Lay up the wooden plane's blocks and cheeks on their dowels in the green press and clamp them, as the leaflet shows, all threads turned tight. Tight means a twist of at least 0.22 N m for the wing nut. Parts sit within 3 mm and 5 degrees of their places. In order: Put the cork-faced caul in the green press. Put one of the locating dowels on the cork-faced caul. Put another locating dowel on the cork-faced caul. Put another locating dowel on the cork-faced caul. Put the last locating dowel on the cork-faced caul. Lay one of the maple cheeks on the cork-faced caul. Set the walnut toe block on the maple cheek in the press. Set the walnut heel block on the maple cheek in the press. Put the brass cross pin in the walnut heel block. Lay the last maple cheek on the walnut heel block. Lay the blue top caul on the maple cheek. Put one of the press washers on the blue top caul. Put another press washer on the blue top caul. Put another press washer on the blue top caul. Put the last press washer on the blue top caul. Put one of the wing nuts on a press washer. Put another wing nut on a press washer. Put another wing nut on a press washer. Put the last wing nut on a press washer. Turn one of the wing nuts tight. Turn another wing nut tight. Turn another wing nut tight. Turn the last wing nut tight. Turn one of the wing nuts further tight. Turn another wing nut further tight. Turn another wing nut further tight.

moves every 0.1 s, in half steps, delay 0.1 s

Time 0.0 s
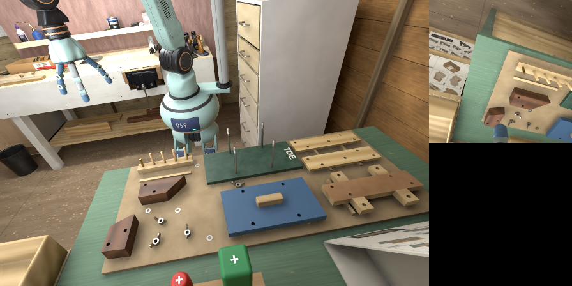C537 R387551404500600500600500492142t500418647i571541647m429541647e438469472

hold
B500501500
B501504502
B501509504
B501513505
B502517507
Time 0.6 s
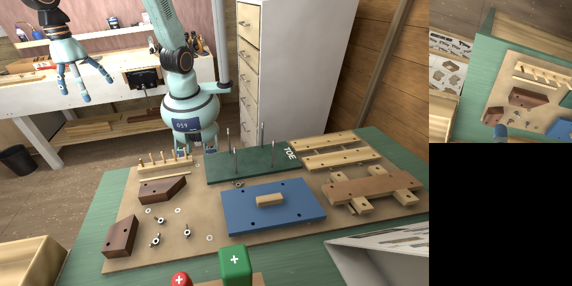C537 R389551403500600500600500493142t500418647i571541647m429541647e442469471

B503521508
B503524510
B503527511
B503530512
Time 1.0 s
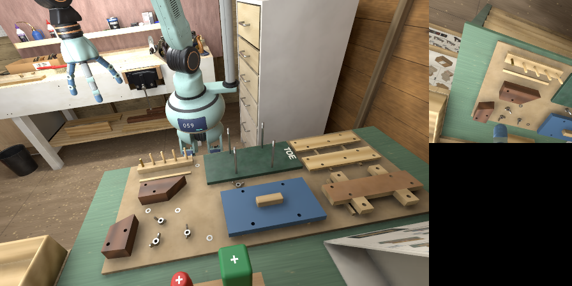C537 R401551400500600500600500496142t500418647i571541647m429541647e452469469

B504533513
B504535514
B504536515
B504537516
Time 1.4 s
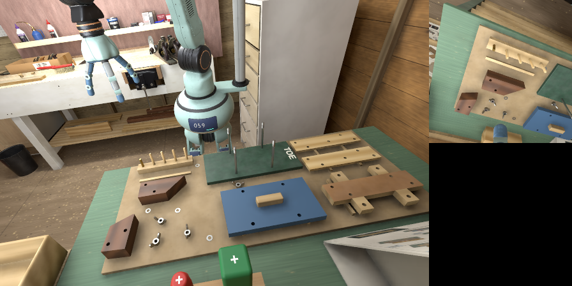C537 R420551396500600500600500500142t500418647i571541647m429541647e468469466

B504538516
B504538515
B505538515
B505537515
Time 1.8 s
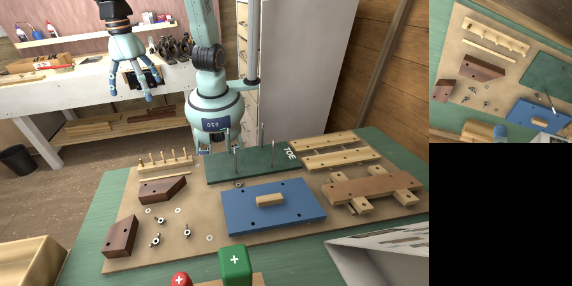C537 R440551392500600500600500505142t500418647i571541647m429541647e485469464

B504536515
B503533514
B503531513
B504528511
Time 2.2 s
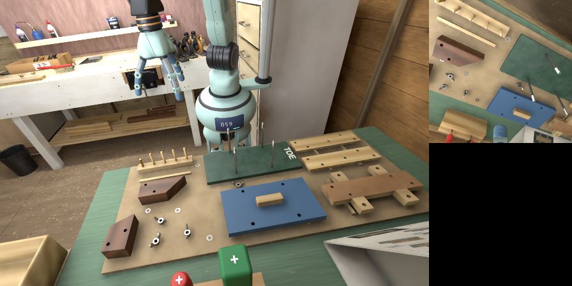C537 R460551389500600500600500509142t500418647i571541647m429541647e501469464

B503525510
B503523509
B502519508
B502515506
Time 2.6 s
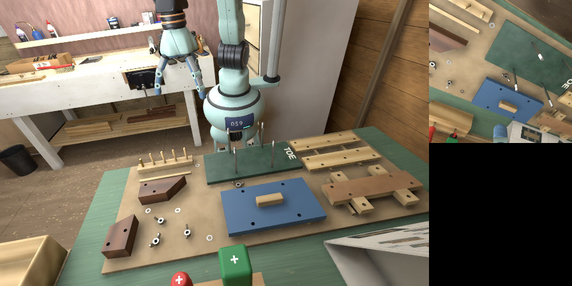C537 R473551387500600500599500512142t500418647i571541647m429541647e511469463

B501511505
B501506503
hold
hold
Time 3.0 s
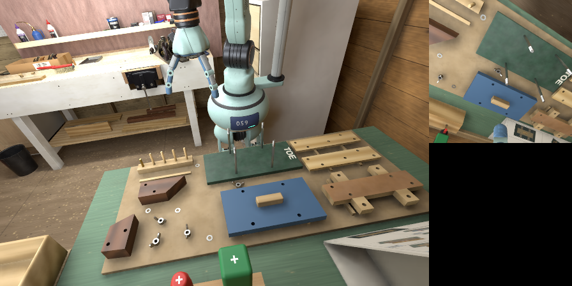C537 R479551387500600500599501513142t500418647i571541647m429541647e515469463

hold
hold
hold
R511490494500504500500t500501501i498499501m502499501
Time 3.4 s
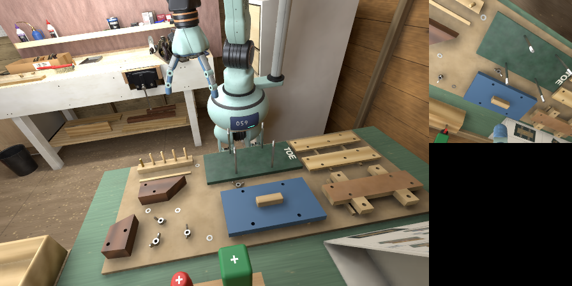C537 R478551387500600500599500513142t500418647i571541647m429541647e515469463

R524486489500510500500t500505502i493496503m507496503
R548506478500518500500t500502501i497498501m503498501
R570530466500526500500t500505501i494496502m506496502
R581542460500532500500t500498498i504502498m496502498
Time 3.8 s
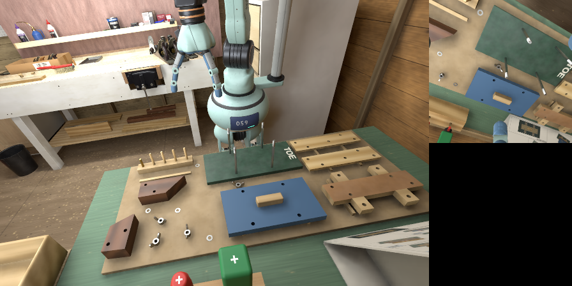C537 R486551383499600500600501503138t500421648i566538649m434538649e516469462

R586546458500534500500
R586544458499534498500
R586544458499534498500
R584544458499534498500t500499500
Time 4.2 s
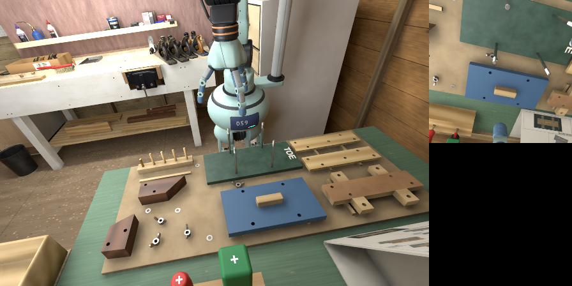C537 R504561374499600500597501478142t500419646i570540647m430540647e518471454

R584546458499532498500
R585544459499532498500
R585544459499534498500
R585546459499534498500
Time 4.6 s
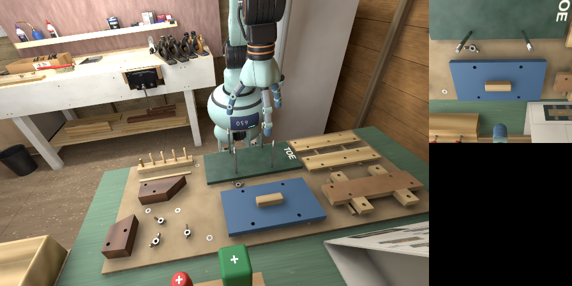C537 R521569366499600500590501457142t500419646i570540647m430540647e521475447

R584544458499532498500
R585544457499534498500
R584544458499534498500
R582544459499532498500
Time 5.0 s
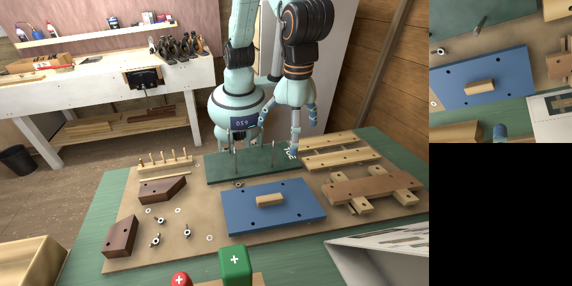C537 R542580356499600500574501433142t500419646i570540647m430540647e529484432

R584546458499532498500
R586546458499534498500
R586546458499534498500
R585546459499534498500
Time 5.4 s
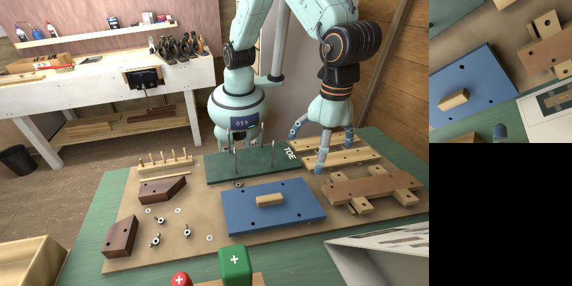C537 R558589348499600501558501418142t500419646i570540647m430540647e536492424

R584544458499534498500
R585544457499534498500
R582544459499532498500
R581544460497530500500
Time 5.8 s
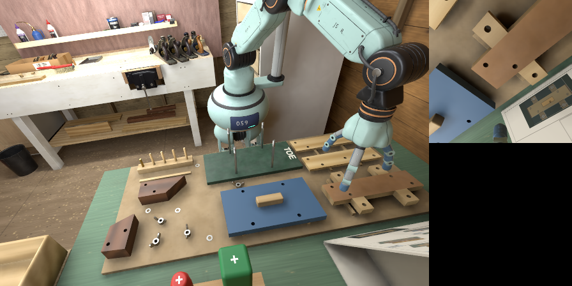C537 R576599339499600501535501406142t500419646i570540647m430540647e546506414

R573542464497528500500
R552536472499520498500
R532530483499512498500
R514518492499506498500
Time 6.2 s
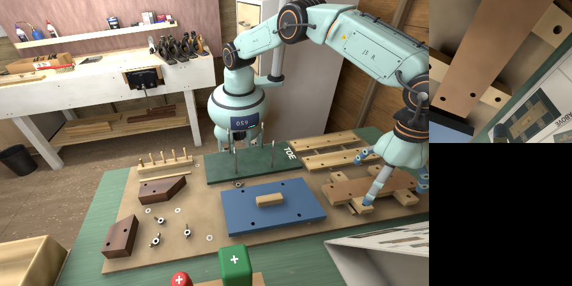C537 R593608332499600501514501401142t500419646i570540647m430540647e556527407

hold
hold
hold
hold
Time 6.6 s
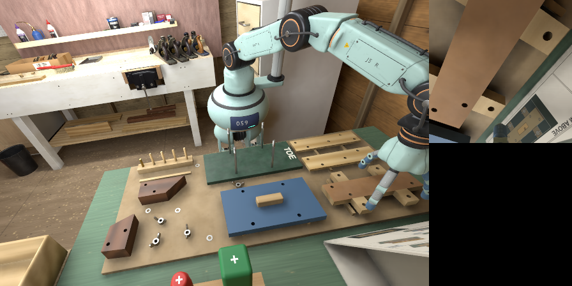C537 R594610331500600500513500401142t500419646i570540647m430540647e557527407

R496510495
R494520492498502501500
R495524494
R499524498
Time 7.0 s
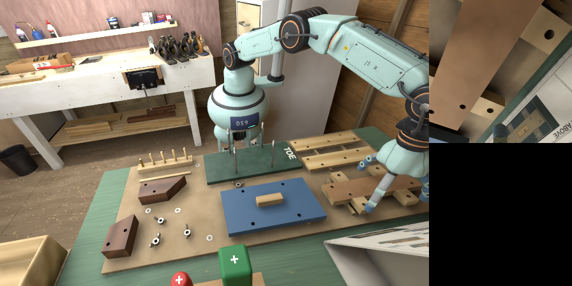C537 R593613330500600500512500401142t500419646i570540647m430540647e556529406

R500526500
R500524500
R499514498
hold
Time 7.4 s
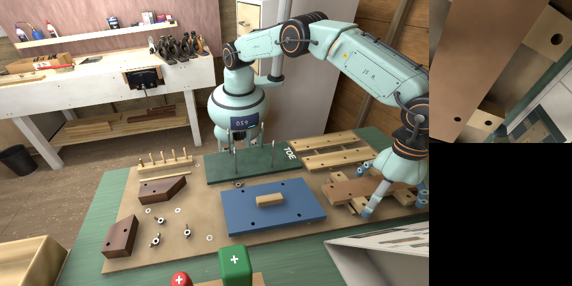C537 R593618330499600500512500401142t500419646i570540647m430540647e557531405

hold
Rt500506500i496498500m504498500
hold
Rt500505500i496498500m504498500
Rt500504500i496498500m504498500
Ri496498500m504498500
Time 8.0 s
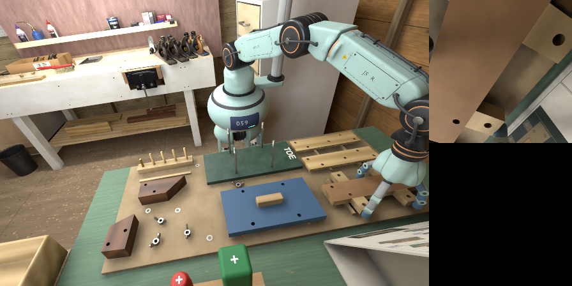C537 R593618330499600500512500401135t500425646i566538647m434538647e557531405

Ri496498500m504497500
Rt500502500i499499500m504497500
Rt500503500i502500500m504497500
Rt500498500m504497500
Rm504497500
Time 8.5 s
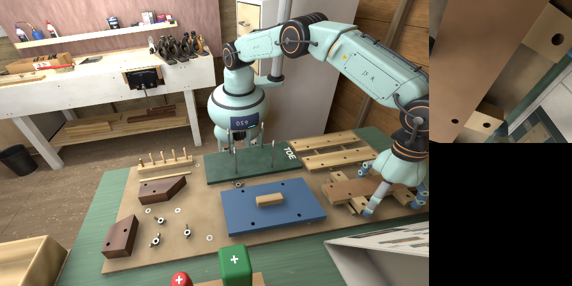C537 R593618330499600500512500401128t500427646i564537647m440536646e557531405

Rm501499500
Rt500506501i495497501m504497501
Rt500510502i490495502m508494502
Rt500511502i488494503m511493502
Rt500511501m510493501
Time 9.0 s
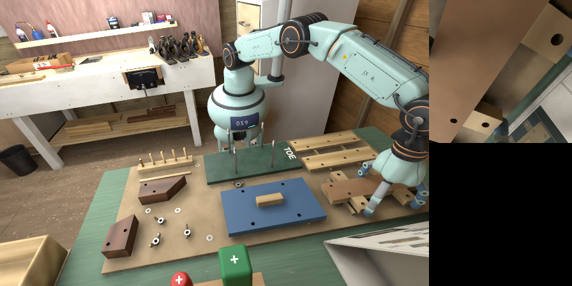C537 R593618330499600500512500401122t500428647i560536648m444534647e557531405

Rt500511501i495494501m507492501
Ri498494500m504492500
Ri499493500m503492501
hold
R500496500i500493501m502491501
R501482502
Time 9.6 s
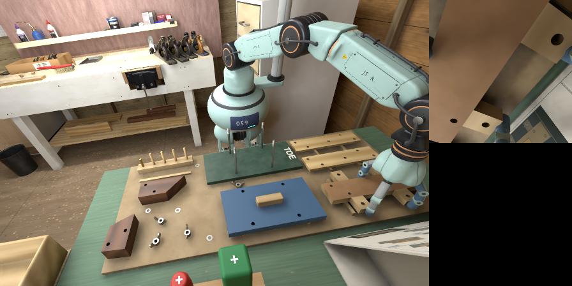C537 R593618330499600499512500401118t500428646i556535648m448534648e557531405

R501460502
R500436500i500493500m501491500
R498416501
R494400502502500499500
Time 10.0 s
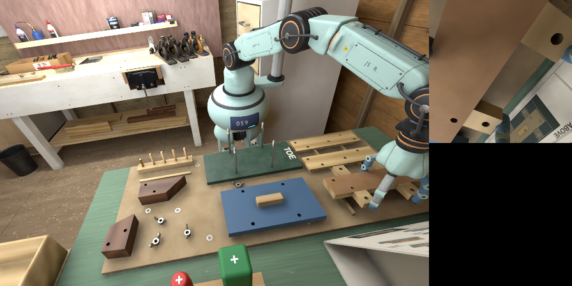C537 R593608330500600499512499401118t500427646i557534648m448534648e556526407

R486398508i501493500m500491500
R454422523
R424450539
R407474550
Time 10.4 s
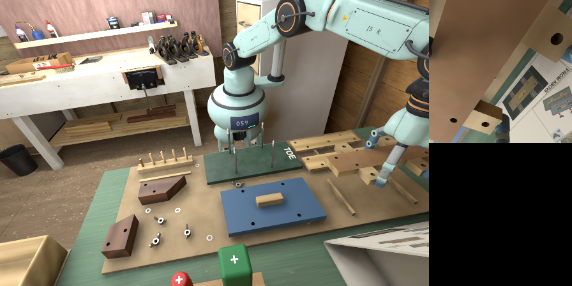C537 R588590332500600499512499401118t500427646i557534648m447533648e552515411

R402486553
R404490552
R404492549
R402492551
